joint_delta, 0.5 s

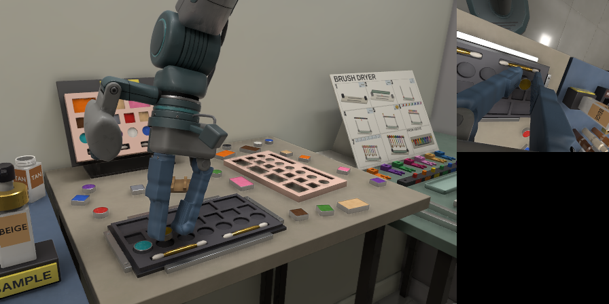R joints 11 19 121 23 51 -5, 442 -5 40, -8 32 -94, 40 88 26, 21. Torso joints 121. Base. Camera 132 315 291, 51 -80 -31, -84 -55 2

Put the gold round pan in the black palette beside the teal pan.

R502507502502492495496 B500500500
